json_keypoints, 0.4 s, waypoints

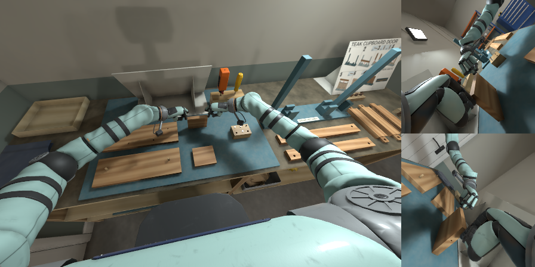R 535 -134 93, 24 41 -88, 23 85 47, 0, tips 18 36 68, 15 37 103, 5 37 62. L 537 -22 94, 24 -41 -88, -23 86 -46, 0, tips 18 -37 68, 15 -37 103, 5 -37 62. Base. Head -10 52. Camera 105 -13 596, 55 -11 -83, -17 -98 1
{"right": {"points": [506.0, -184.0, 198.0, 532.5, -142.9, 87.9, 537.1, -125.8, 97.3], "thumb": [18.0, 36.4, 67.6], "index": [15.1, 36.6, 103.4], "middle": [5.3, 36.6, 62.4]}, "left": {"points": [508.2, 27.9, 199.1, 534.3, -13.2, 88.9, 538.8, -30.4, 98.2], "thumb": [17.6, -36.9, 67.6], "index": [14.9, -37.2, 103.5], "middle": [5.1, -36.7, 62.3]}, "base": [0.0, 0.0, 0.000], "head": [-0.176, 0.908]}

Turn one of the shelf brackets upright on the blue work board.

{"right": {"points": [529.6, -182.3, 199.4, 538.3, -140.5, 86.7, 544.3, -123.5, 95.3], "thumb": [18.1, 36.8, 67.5], "index": [12.0, 52.0, 107.5], "middle": [5.3, 36.6, 62.3]}, "left": {"points": [531.2, 25.8, 199.2, 538.6, -15.5, 86.3, 544.6, -32.6, 94.7], "thumb": [18.1, -37.5, 67.8], "index": [11.8, -52.1, 106.9], "middle": [5.1, -36.6, 62.5]}, "base": [-0.2, 0.0, 0.000], "head": [-0.173, 0.907]}
